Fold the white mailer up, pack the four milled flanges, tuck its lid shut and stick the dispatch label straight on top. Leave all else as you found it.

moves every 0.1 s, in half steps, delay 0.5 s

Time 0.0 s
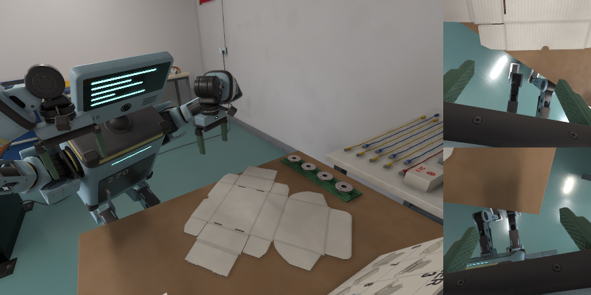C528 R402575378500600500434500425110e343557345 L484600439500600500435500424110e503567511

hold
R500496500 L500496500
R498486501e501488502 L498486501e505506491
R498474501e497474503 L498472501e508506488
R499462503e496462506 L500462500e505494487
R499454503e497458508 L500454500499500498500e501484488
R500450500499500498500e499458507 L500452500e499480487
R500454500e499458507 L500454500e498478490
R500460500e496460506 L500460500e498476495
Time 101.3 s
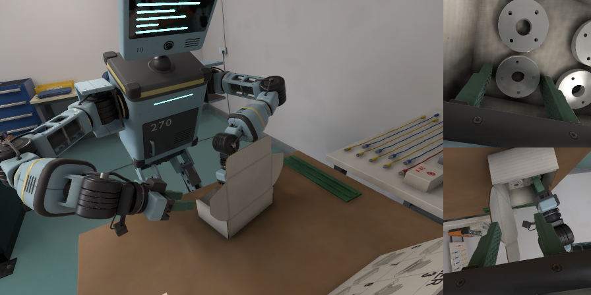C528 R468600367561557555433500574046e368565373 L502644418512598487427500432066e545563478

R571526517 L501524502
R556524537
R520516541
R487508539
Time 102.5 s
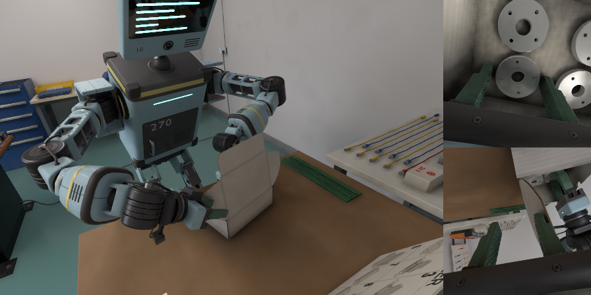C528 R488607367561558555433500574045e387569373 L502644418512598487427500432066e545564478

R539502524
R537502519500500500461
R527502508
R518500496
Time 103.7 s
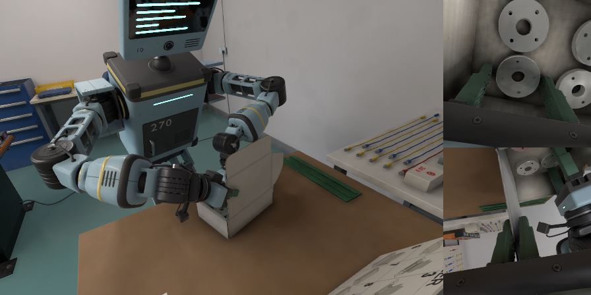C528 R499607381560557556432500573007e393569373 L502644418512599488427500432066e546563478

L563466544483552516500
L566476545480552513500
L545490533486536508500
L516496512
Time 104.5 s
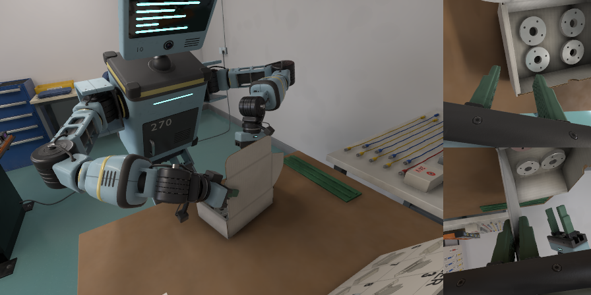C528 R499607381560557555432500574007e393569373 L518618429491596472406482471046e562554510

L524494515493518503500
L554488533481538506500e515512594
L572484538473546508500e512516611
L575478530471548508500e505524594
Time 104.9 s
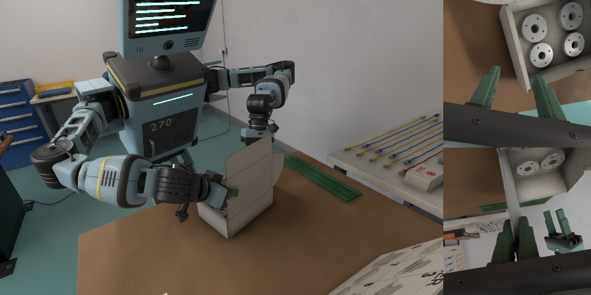C528 R499607381560557555432500574007e393569373 L520617431487595470405480477046e564554515

L576474514468548507500e500534568
L576468499465548505500e497534543
L572466479461546502500e499522507
L564468461461544502500
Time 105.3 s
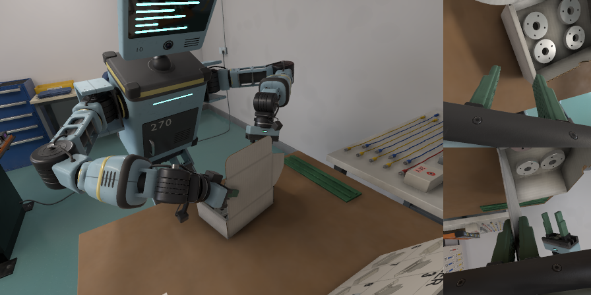C528 R499607381560557556432500574007e393569373 L524616433483593468403478487046e565556524

L553474442459542501500
L540480428456540500500
L526490425461534500500
L517496429469524499500
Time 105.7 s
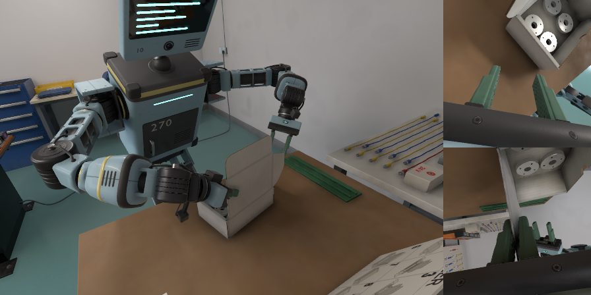C528 R499607381560558555432500574007e393569373 L542610438462581455409475532046e565562540

L483510431481512497500e490516437
L440526435493504499500e489512450
L430524465
L445514509
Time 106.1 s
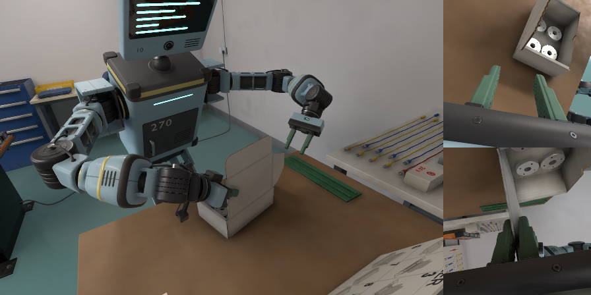C528 R499607381560558555432500574007e393569373 L553604429448568448422487561046e565568531

L459500531
L460500529
L456500513
L450500500
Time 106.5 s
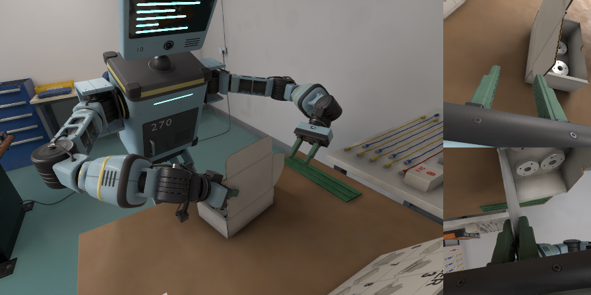C528 R499607381560558555432500574007e393569373 L550606411440557445432500574046e563572516

L452500491
L457500482e499494483
L462500473e498494475
L466500467e495496465
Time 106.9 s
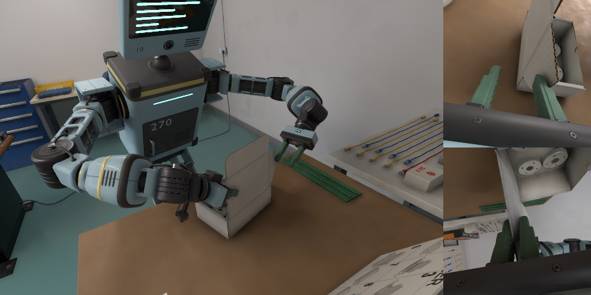C528 R499607381560558556432500573009e393569373 L540607415440558444432500573045e564573522

L471502465
L476500465500498500461
L486500473
L501500482
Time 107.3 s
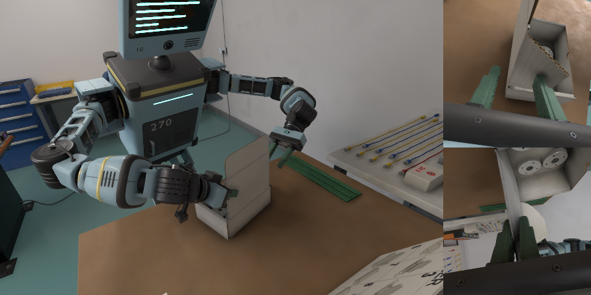C528 R499607381560558556432500573008e393569373 L531607414440558445432500574046e564573521

hold
L501500497
L500500500
L500500500500500500500
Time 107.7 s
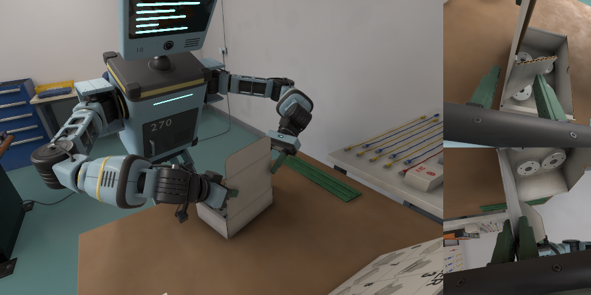C528 R499607380560558556432500573007e393569373 L525607408440558445432500574046e563573514

hold
hold
R502502499500502500518
hold
R500500500
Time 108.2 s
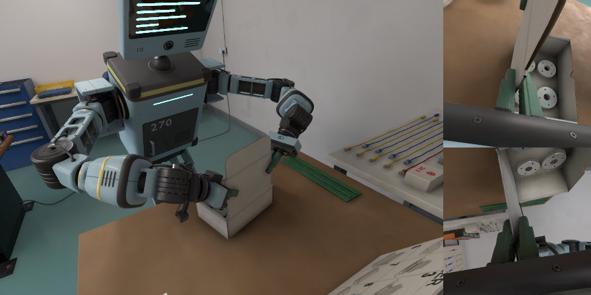C528 R499607381560558556432500573007e393569373 L524607404440558445432500573007e562573512

hold
R497498499500500500520
R487490495
R470476487
R448454466
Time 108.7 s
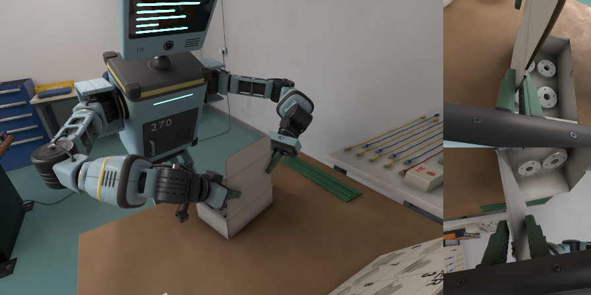C528 R499607381560558555432500574026e393569373 L524607404440558445432500573007e562573512

R442440449495500502530e456460495
R468436442478504514500
R500436441463506525500
R524434446456506528500
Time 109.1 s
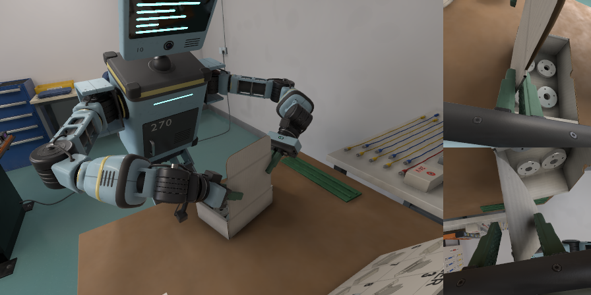C528 R498607380560558555432500574046e392569373 L524607404440558445432500573007e562573512

R537438455456508528500
R557446475457508530500
R571458497455508531500
R577476525455506531500
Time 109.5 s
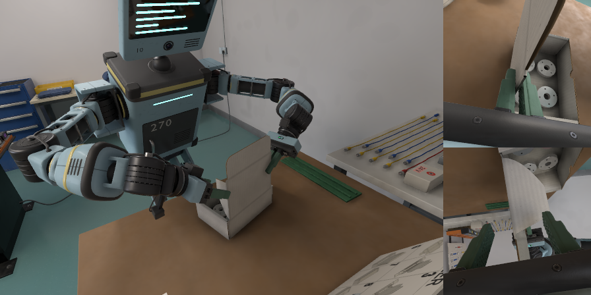C528 R489597372560561553433501574066e385560372 L524607404440558445432500573007e562573512

R572490545457506530500
R559502550457506532500
R539504548459506527500e575458561
R503502547472504510500e512456527
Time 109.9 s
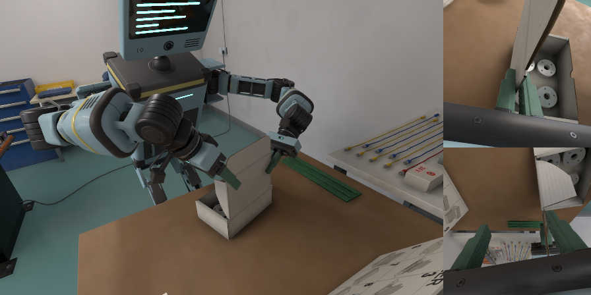C528 R496582361545586524436513576075e400543376 L524607404440558445432500573007e562573512

R471500543483502497500e460462494
R458504538487500490500
R465510535488500488500
R473520532485500487500
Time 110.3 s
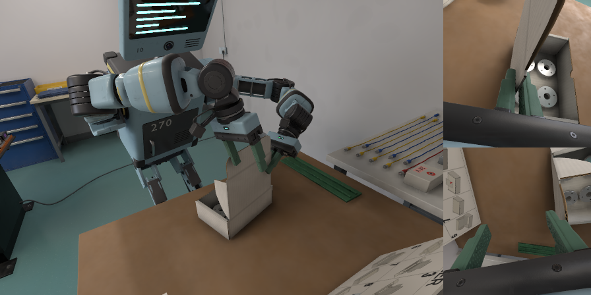C528 R511579369523597492435521573075e423531388 L524607404440558445432500573007e562573512

R475530528486498489500
R481544522493498494500
R489558509
R497566499
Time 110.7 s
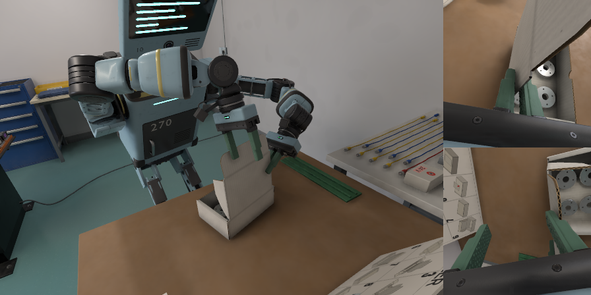C528 R509579377521595477436531570075e419523390 L524607405440558445432500574008e562573512

R504542494
R500498496
R499468498e494482507 L502498499500498500516
R499472498
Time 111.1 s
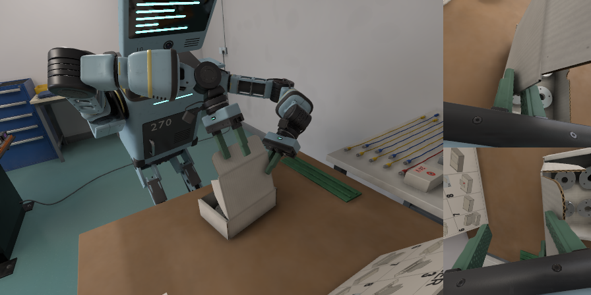C528 R502581385530590467440544566074e412519388 L524608405440558445433501574011e562573512

R502492499 L500500500
R502500499500500500500
R502498499 L502498504500500500520
R505488496 L506490515
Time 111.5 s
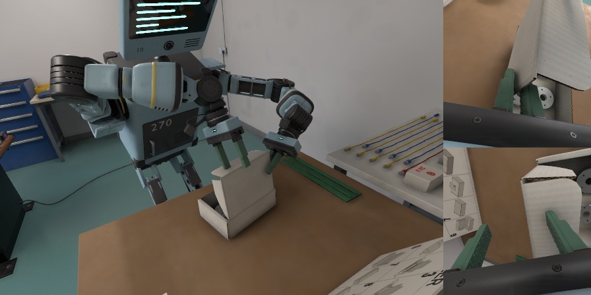C528 R502588385529590468439543566075e413522387 L524608404440558445432500574009e562573512

R505482496 L515476528
R495488509 L536456547
R480500524 L554448553507496501540
R467512534 L560468528527482506540e507460516
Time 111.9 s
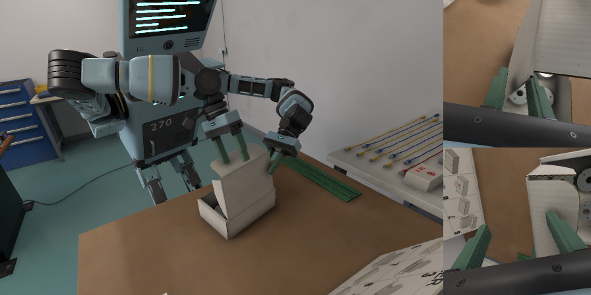C528 R502585384529590468439544566075e412520388 L524607404440558444432500573026e562573512

R461522541 L559490496543470509540
R458532543 L555504476551462510534
R459540545e487494499 L545510469550460509500
R460548544e493498499 L524518461549458507500
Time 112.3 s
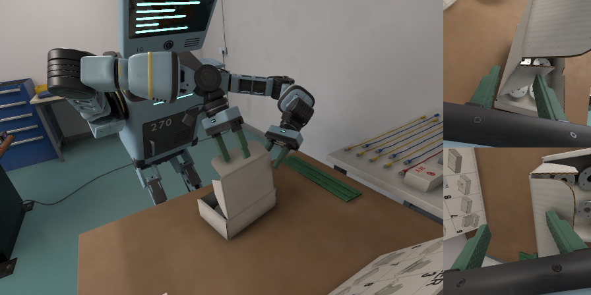C528 R502582384529590468439544566075e412519388 L527604409440558444432501573046e564570519

R464552538e498504496 L499524454545456504500
R469554529500500500500 L476526451545454502500
R476554524 L463528457542452501500
R480550520 L459526461540450497500
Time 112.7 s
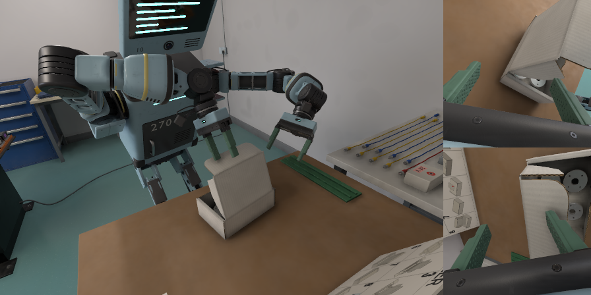C528 R495585392530590467439544566075e407518387 L540598413446567449422482560095e564562516

R489540514 L459528466538448496500e461468432
R494522507 L457532467535446495500e456468434
L460536469534446494500
L462540473532444493500
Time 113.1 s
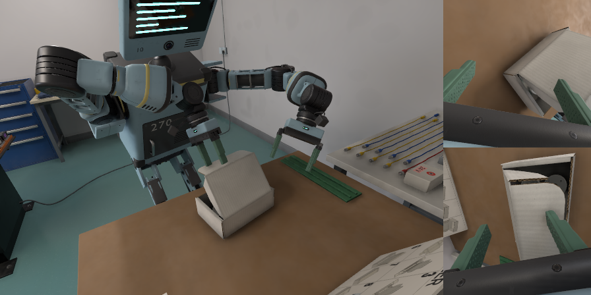C528 R487597401530590468440544566075e407518387 L542603403458582462409461516108e559556501

L463546477527450492500
L468548481517466495500
L471550484509482496500
L475550489
